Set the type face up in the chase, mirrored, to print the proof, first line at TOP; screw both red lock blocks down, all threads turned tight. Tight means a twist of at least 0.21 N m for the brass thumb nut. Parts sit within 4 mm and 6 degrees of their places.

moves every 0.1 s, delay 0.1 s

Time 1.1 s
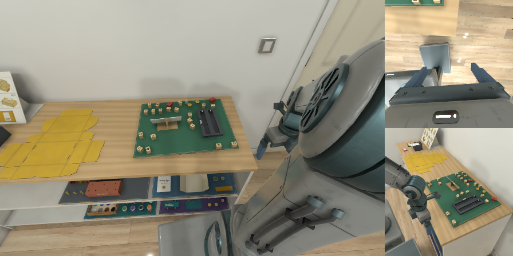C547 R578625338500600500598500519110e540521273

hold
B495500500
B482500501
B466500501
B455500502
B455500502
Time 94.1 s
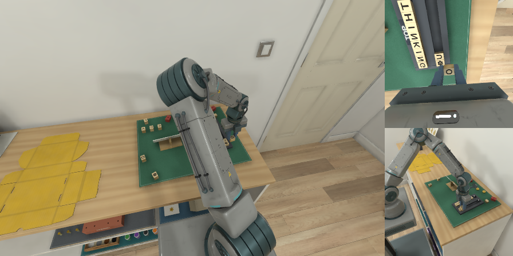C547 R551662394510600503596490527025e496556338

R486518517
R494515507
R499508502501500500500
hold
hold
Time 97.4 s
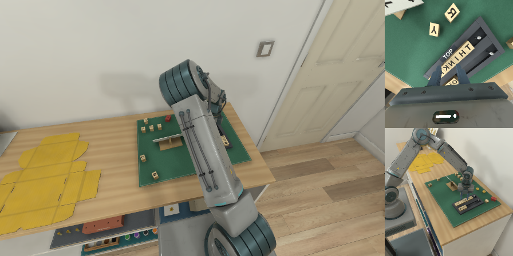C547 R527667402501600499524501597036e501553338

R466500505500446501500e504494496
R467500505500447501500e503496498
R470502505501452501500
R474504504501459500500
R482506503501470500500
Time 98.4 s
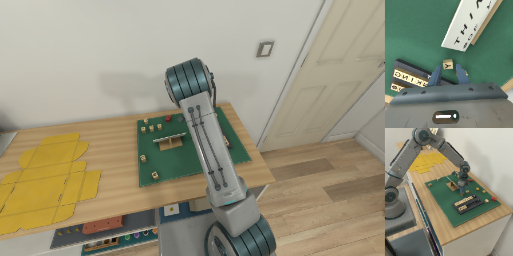C547 R507670405500600500424500566036e503553338

R499501497
R498503495
R499506496
R500509499
R500509500
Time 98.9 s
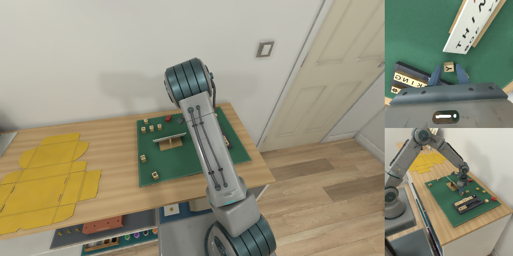C547 R507672403500600500425500566036e503553338

R500508500
R500506500
R500504500500500500481
R500501500
hold
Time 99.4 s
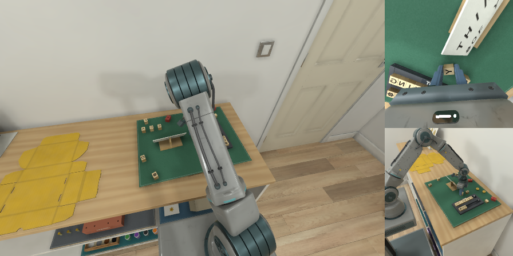C547 R507675403500600500425500566025e503555340

hold
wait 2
R500493500e496498496
R501486500500502499500e496495492
R506478500500509499500e499491489
R512475500500518499500e500489489
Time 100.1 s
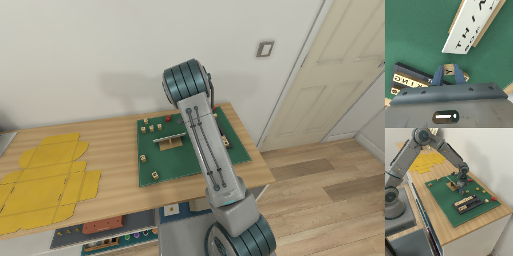C547 R508669403500600500429500570025e502552337

R519480500501531499500e497493491
R525490501501542498500e493500496
R530497501502549498500e491505500
R533500501503552498500e490507503
R533500501503554498500
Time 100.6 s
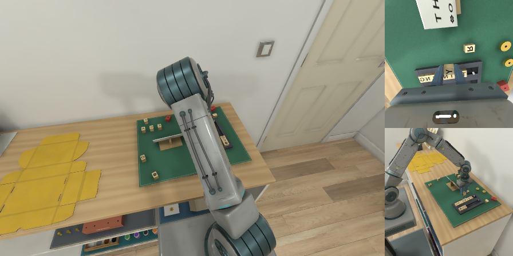C547 R521664404504600502498498600025e499552335

R533500501503554498500
R533501501504554498500e490513506
R532501501505553498500e489515507
R528507501505548498500e491517510
R525513501505541498500e494518512
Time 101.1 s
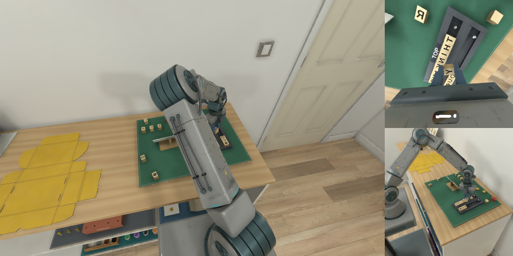C547 R538665405510599503582490557025e494559339

R519515501504529499500e496516511
R511512500502518500500e498512508
R505507500501509500500
hold
R500500499
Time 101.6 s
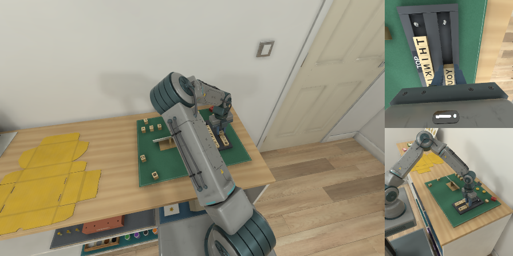C547 R544670405512599504595488528025e493564342

hold
hold
R500501499498500500500
R501503498497500499500
R500503497
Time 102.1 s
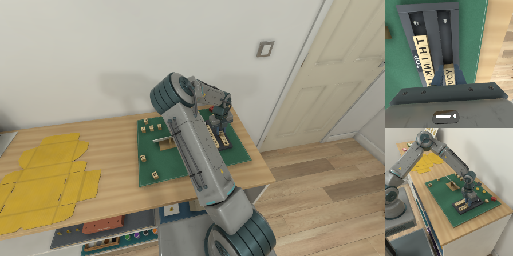C547 R544670404512599501595488528025e493565343

R498502498
R499503498499500503500
R501505499498500506500
R501505499498500508500
R501504500498500507500
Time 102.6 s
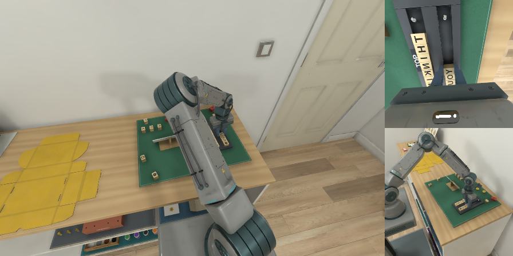C547 R544672403506600499596495528025e497565345

R501503500499500505500
hold
R501501499500500501511
hold
hold
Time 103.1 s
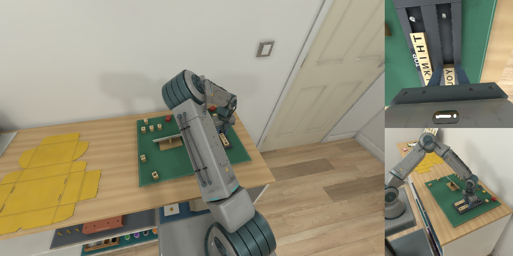C547 R545674403501600498596500528036e500565347

hold
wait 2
R500494500
R500487502
R499480510
R497479521e499502501
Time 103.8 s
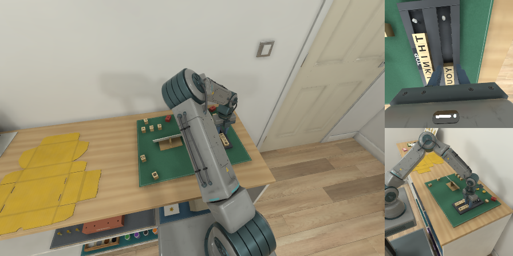C547 R545669405501600498596500528036e500563346

R496485535e502514511
R495493547501501500500e507524519
R494499556e514531525
R493501559e520536527
R494506555502500501500e522539526
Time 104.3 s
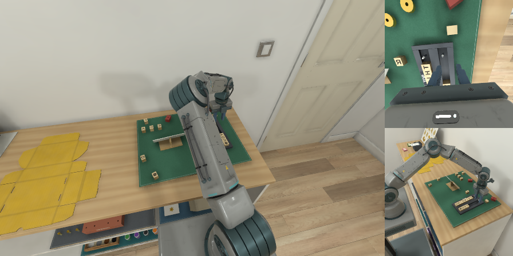C547 R541665430501600498596500528036e506577356

R495512547
R496514534
R498512521
R499507510
hold
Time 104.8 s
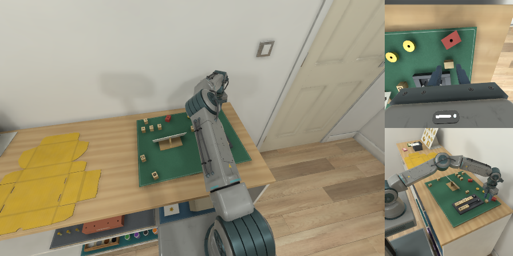C547 R540670446500600499596500528036e515591364

hold
hold
R500504501500499500500
R500508501
R500510501
R500508501
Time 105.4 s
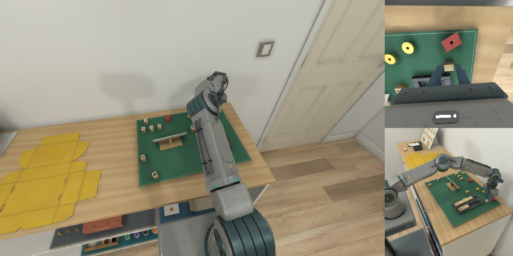C547 R539673446500600499596500528036e515593364

R500505500
R500503500501500500481
R500501500
hold
hold
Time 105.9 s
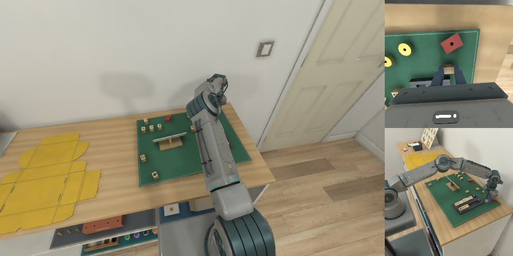C547 R539675447500600500596500528025e515593365

hold
R500500500500500500490
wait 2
R500494499
R501486497500500499500
R501475487
R502470474500500498500e477466483
R503476456501500496500
R504489442501500494500
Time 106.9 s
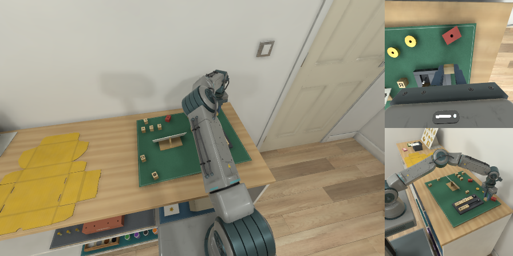C547 R540664439502600501596498528025e506579357

R505504438501500494500
R505516443501500495500e473476473
R504519458500501496500
R503516473500501497500
R502509488
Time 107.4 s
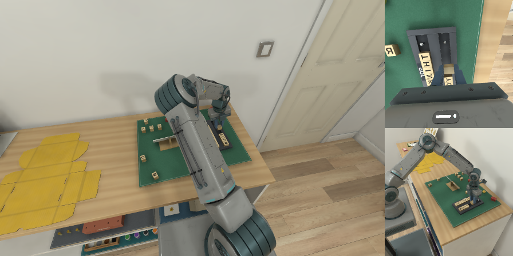C547 R543669411511599504595488528025e494567345

hold
R500500500
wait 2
R500501498498499499500
R500502497497499499500
R499502498
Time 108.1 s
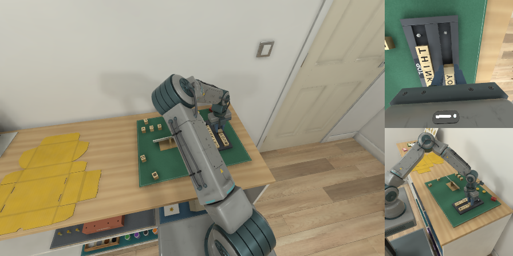C547 R543671409512599502595488529025e493568345

R499502499
R500503499499500503500
R501504499498500506500
R501505499498500507500
R501505499498500506500
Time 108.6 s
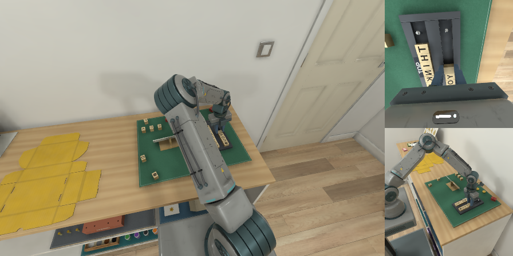C547 R543672408507600499596494529025e497567347

R501504500498500505500
R501502500
R501501500500500501511
hold
hold
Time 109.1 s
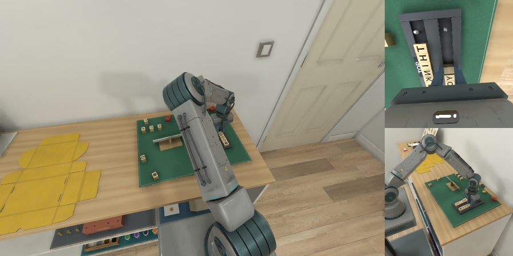C547 R543673408501600497596500529025e500567349

hold
hold
hold
hold
hold
R500494500
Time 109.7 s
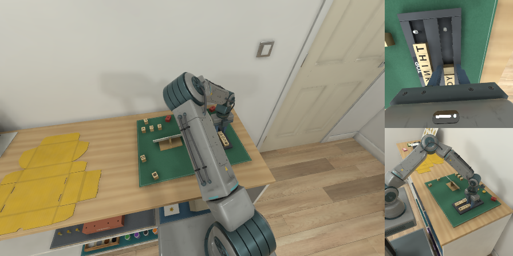C547 R543674408501600497596500529036e500568349

R498488500500501500500
R490484502501504500500
R480484504501508500500
R465489507501513500500e478502489
R453496510502518501500e472509489
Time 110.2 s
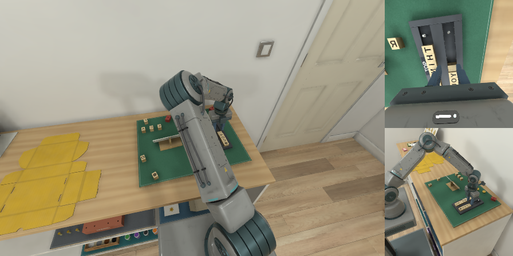C547 R537667409501600498598500520036e495565344

R445500512502521501500e470512489
R442500513502522501500e471513489
R441500513502523502500e472514489
R441500513502523502500
R440500514502523502500
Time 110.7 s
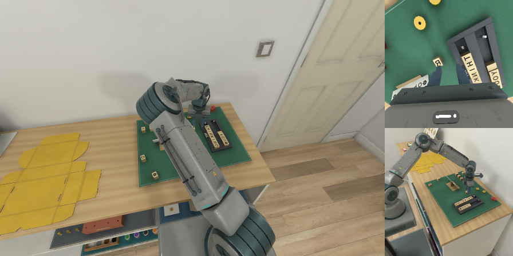C547 R507666416499600502598502480036e480572338

R440500514502524502500
R440500513502524502500e479521493
R441499513502523502500e481522494
R441500513502523503500e485523497
R441500514502523504500e489523500
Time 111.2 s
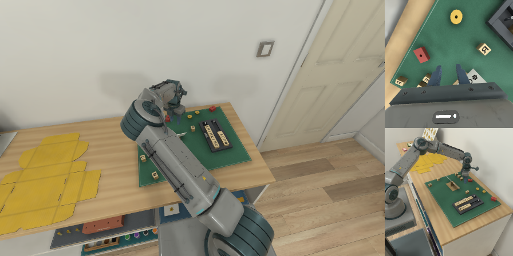C547 R474666423498600506581506441036e469584335

R441500514502523504500e492525504
R441500513502523503500
R446502512502521503500
R455504511502518503500
R469506509501513503500
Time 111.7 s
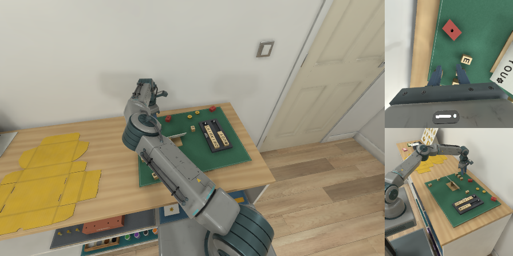C547 R444667429496599511550511414036e468598340

R481507506500508502500
R492504503
R498502501501501501500
hold
hold
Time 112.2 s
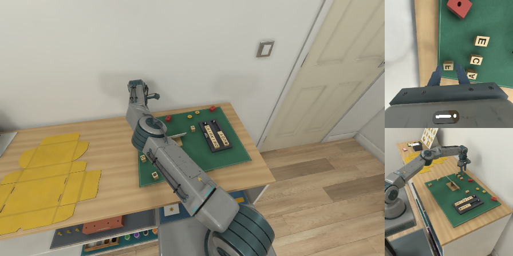C547 R436670431495599512541513410036e470602342

hold
hold
R500504501
R500509502500501500500
R500512502
R500510501
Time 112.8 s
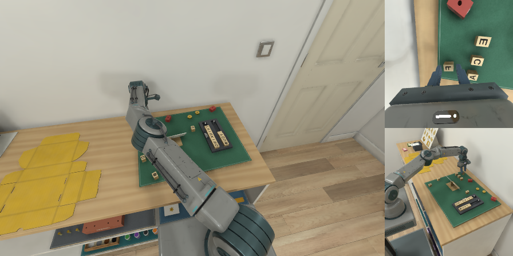C547 R436672432495599512540513409036e470604343

R500507501
R500503501500500500481
hold
hold
hold
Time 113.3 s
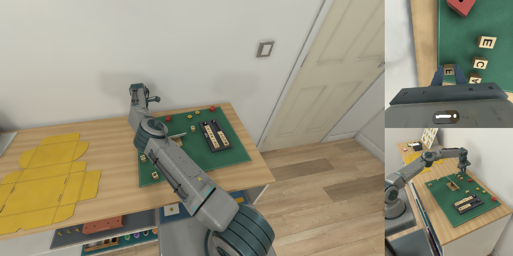C547 R436675432495599512540513409025e471606344

hold
hold
R500493500
R502485499500499500500
R511474498500496499500
R523467496499491498500e496474489
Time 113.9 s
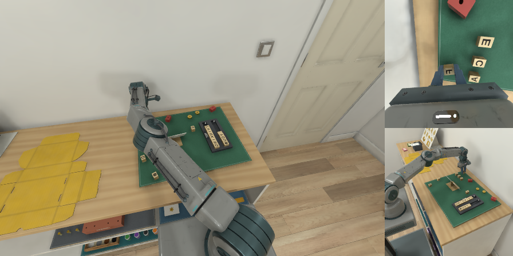C547 R437671432495599512541513410025e470601342

R539468493499485497500
R552475490499480496500
R562486488499477495500
R566496488499475494500e504472491
R568501489498474494500e508478496
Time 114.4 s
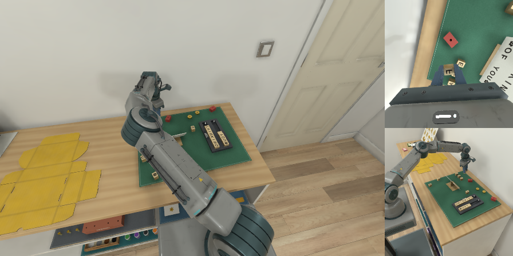C547 R462658428497599510570509429025e470583335

R568500489498473494500e512479500
R568500488498473495500e516479503
R568500488498474495500e519480505
R567500488497474495500e522480507
R567501489497473495500e524483510
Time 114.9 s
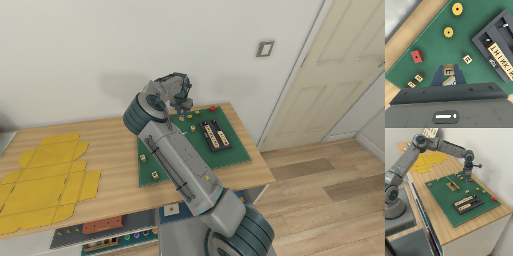C547 R499657422502600507595500470025e479571337

R568504489497473495500e526486511
R566508489497474496500e527489513
R560518489497476497500e526496516
R551526491497480497500
R536525494498486497500
